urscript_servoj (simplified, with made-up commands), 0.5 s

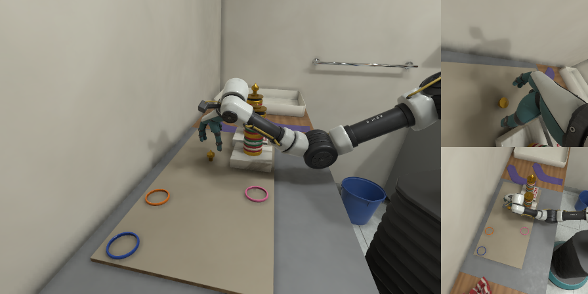R joints 56 20 73 -16 -98 47, 605 -478 87, 0 0 -100, 42 -91 0, 84, tips 15 -4 124, 24 94 125, 6 97 125, -10 40 66, -22 39 60. Torso joints 228. Base. Camera 733 240 438, -20 -87 -45, -98 21 2
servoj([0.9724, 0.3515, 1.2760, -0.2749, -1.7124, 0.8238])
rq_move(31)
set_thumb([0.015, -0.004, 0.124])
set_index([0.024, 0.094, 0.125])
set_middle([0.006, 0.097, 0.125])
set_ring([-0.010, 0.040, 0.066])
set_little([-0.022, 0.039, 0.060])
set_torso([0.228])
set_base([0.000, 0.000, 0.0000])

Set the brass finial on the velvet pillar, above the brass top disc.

servoj([0.9284, 0.3471, 1.2648, -0.2709, -1.6661, 0.8530])
rq_move(131)
set_thumb([0.015, 0.015, 0.124])
set_index([0.023, 0.077, 0.125])
set_middle([0.006, 0.078, 0.125])
set_ring([-0.010, 0.041, 0.066])
set_little([-0.021, 0.039, 0.059])
set_base([0.000, 0.000, -0.0001])
